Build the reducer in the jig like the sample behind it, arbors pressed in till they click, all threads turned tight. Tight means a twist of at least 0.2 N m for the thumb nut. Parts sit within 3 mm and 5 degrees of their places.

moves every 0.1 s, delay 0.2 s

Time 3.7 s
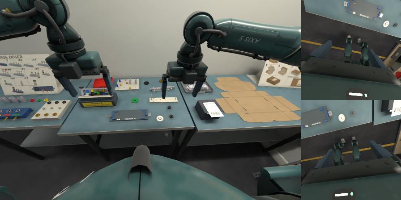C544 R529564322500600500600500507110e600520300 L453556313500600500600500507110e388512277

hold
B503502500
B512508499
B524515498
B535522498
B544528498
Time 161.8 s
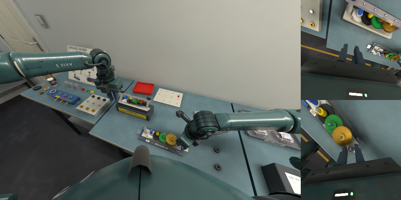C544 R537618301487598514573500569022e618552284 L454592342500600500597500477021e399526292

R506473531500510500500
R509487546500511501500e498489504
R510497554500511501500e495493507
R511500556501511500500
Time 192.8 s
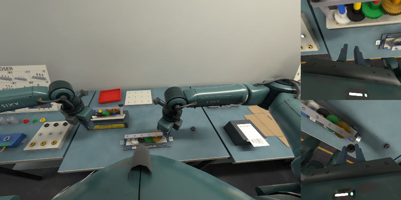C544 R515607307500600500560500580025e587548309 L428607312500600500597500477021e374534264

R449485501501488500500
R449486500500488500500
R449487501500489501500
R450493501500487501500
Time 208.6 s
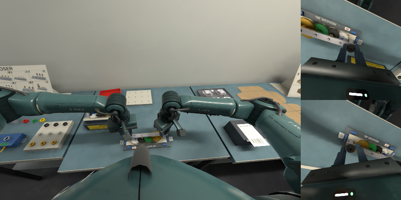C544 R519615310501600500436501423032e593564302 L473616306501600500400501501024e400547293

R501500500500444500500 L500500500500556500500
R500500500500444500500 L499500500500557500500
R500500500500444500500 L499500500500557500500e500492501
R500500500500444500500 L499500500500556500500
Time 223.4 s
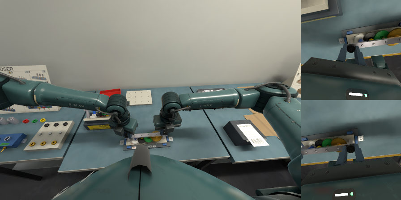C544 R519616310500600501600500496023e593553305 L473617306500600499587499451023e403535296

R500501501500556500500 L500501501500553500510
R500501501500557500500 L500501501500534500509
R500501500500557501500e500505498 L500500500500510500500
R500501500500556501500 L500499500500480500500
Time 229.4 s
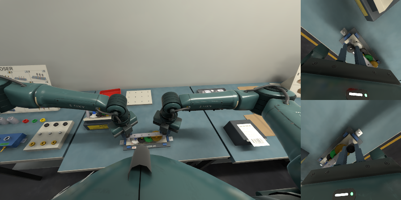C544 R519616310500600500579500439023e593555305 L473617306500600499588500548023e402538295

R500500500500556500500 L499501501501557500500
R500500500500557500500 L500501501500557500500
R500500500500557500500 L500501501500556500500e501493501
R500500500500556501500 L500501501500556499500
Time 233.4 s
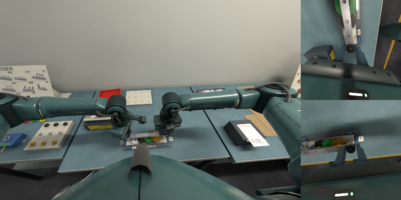C544 R519616310500600500594500535032e593552305 L473617306501600500474500403032e399552292

R500500500500466500500
R500500500500486500500
hold
R500500500500500500468
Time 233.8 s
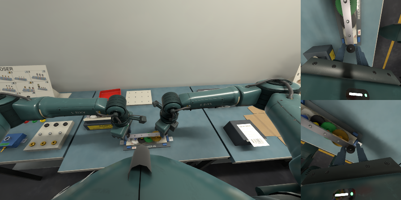C544 R519617310500600500565500576032e593549306 L473617306501600500474500403032e399552292

hold
hold
hold
R501500500500504499500 L500500500500500500468
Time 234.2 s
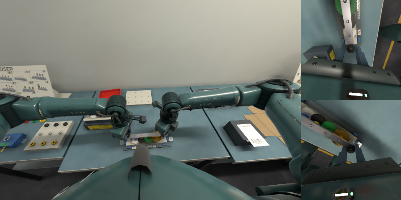C544 R519617310500600500565500576024e593549306 L473617306501600500474500403032e399552292

R500500500500523499500
R500500500500544500500 L500500500500503500500
R500500500501556500500 L500500500500523500500
R500500500501558500500 L500500500500544500500
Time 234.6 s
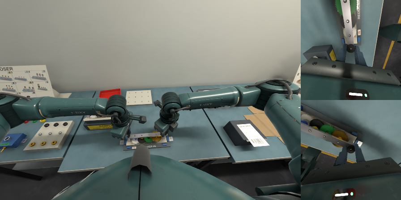C544 R519617310500600500585500552023e593551306 L472617306501600500473500404023e399552292

R500500500500557500500 L500500500500555500500
R500500500500557500500 L500500500500557500500
R500500500500558500500 L500500500500558500500e501489503
R500500500500558500500e500507498 L500500500500558500500
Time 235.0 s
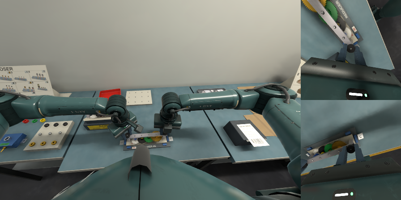C544 R519617310500600500596500473023e593555305 L473617306501600500417500444023e399550292

R500500500500558500500 L500500500500558500500
R499500500500558500500 L500500500500558500500
R499500500500558500500 L499500500500558500500
R499500500500558500500 L499500500500558500500
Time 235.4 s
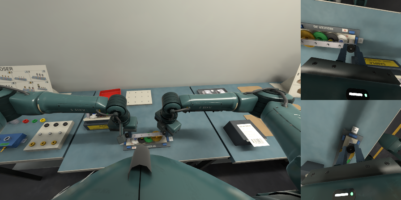C544 R519617310500600500545500411023e593558304 L473617306500600500403501524023e400546293

R500500501500558500500 L499500500500557500500e501490502
R500500501500558500500 L499500500500558500500
R500500501500559500500e500507497 L499500500500558500500
R499500501500560500500 L499500500500558499500
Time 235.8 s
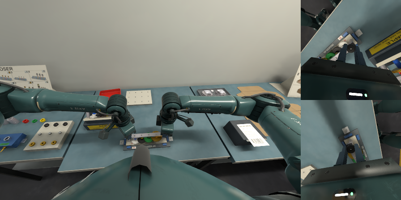C544 R519616310500600500467500406023e593562302 L473617306500600499452501588023e401543294

R500500501500560500500 L499500500500558499500
R500501501500560500500 L499500500500558500500
R500501500500559499500 L499500500501558500500e503492502
R500501500500555499500 L499501500501558500500
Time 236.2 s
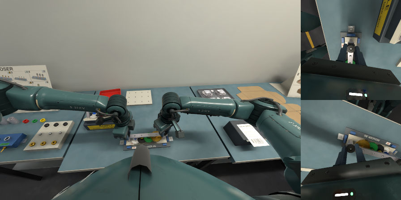C544 R519617310500600500408500461025e593566301 L473617306501600499531501595023e401541295

R500501500500539500500 L499500501500559500500
R499500500500521500500 L499500501500560500500
L500501500500560500500e503492502
L500501500501560500500
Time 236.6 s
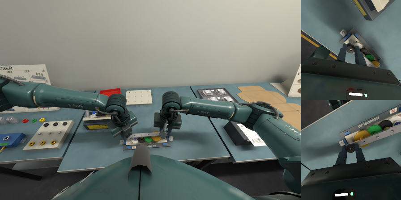C544 R519616310501600500401501516025e593569300 L473616306501600499590500543026e402538295

L500500500500559500500
L500500499500555500500
L500500500500537500500
hold
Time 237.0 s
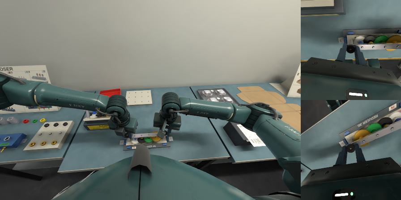C544 R519617310501600500402501517025e592570299 L473617306501600499593499464025e403536295

hold
L500500500500501500500
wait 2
L500500500500503500500
L500500500500505500500
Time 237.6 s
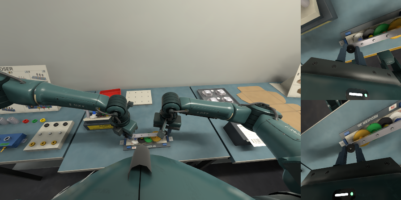C544 R519617310501600500402501517025e592570299 L473617306501600499587499451024e403536296

L500500500500504500500
hold
hold
R499500499500516501500 L500500500500516500500
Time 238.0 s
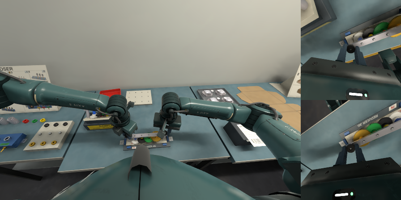C544 R519617310501600500402501518025e592570299 L473617306501600499585499447024e403536296

R499500499500529501500 L500500500500529500500
R499500500500526500500 L500500500500526500500e502495501
R499500500500514500500 L499500500500515500500
R499500500500506500500
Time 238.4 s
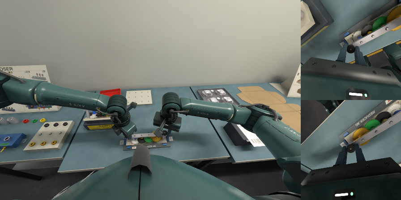C544 R519617310500600500409500541024e592571298 L473617306500600499570499429024e403535296

hold
L499500500500502500500
hold
hold
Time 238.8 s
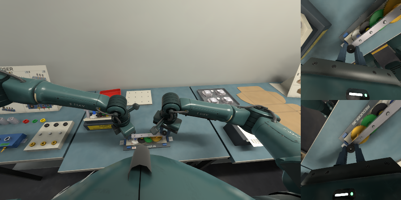C544 R519617310501600500413500549023e592572298 L473618306501600499564499423024e403535296

R499500500500515501500
R499500500500528501500
R499500501500527500500
R499500501500516500500
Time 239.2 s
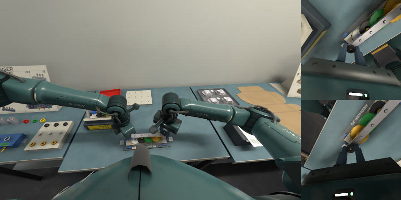C544 R519617310500600500423500564025e592573298 L473618306501600499564499423024e403535296

R499500501500507500500
hold
hold
R499500501500501500513 L499500500500501500514
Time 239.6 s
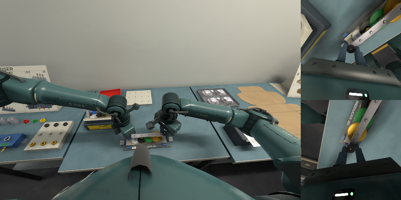C544 R519617310501600500432500574025e592574297 L473618306501600499564499423024e403535296

hold
hold
R500500500
R500498500 L501498500
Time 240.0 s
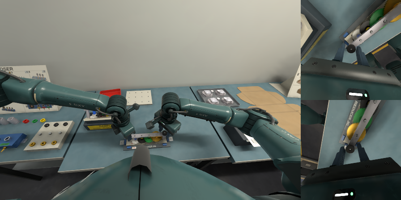C544 R519617310501600500433500574038e592574297 L472618306501600499563499422038e403535296

R500490500e500493505 L501490500
R500481500500498500500e502484509 L500481500500498500500
R503477500500493500500e505477510 L497477499500493500500
R506477501500487500500e508477507 L494477499500487500500
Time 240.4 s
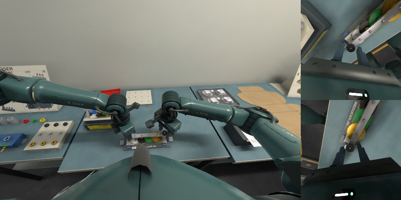C544 R519613310501600500432500574038e592571299 L473613306501600499564499423038e403532295

R512478501500483500500e513483501 L488478499500483500500
R519478502500482500500e517485496 L481479499500481500500
R526480502500481500500 L474480498500481500500
R530482503500481500500 L470481497500481500500
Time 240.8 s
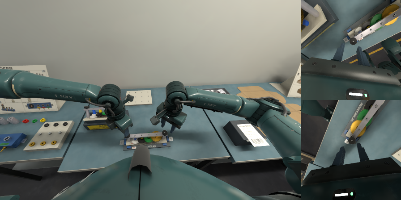C544 R524603311500600500418500557038e596563300 L468604305501600500579499439038e397527291

R532484503500481500500 L468484497500482500500
R531486503500482500500 L469486498500482500500
R525489502500486500500 L475489498500485500500
R518492502500490500500 L482492498500489501500
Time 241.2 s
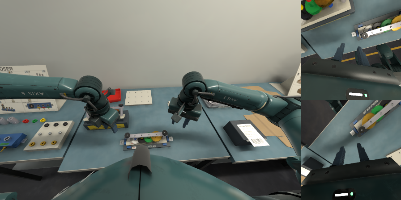C544 R537596312500600501406500533038e608557294 L455597304501600500592499462038e386525280

R510496501500494500500 L490496499
hold
hold
hold
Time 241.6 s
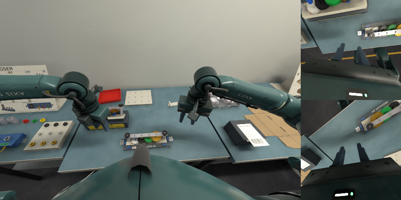C544 R542594312500600501403499523038e612555291 L450595304500600500596500471038e382525275

hold
hold
hold
hold
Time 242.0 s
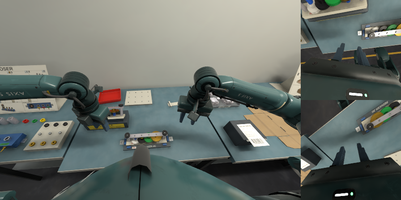C544 R542594312500600500403500524038e612555291 L450595304500600500596500471038e382525275

hold
hold
hold
hold
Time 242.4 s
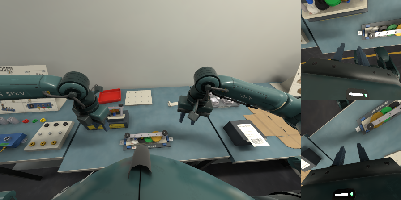C544 R542594312500600500403500524038e612555291 L450595304500600500596500471038e382525275

done
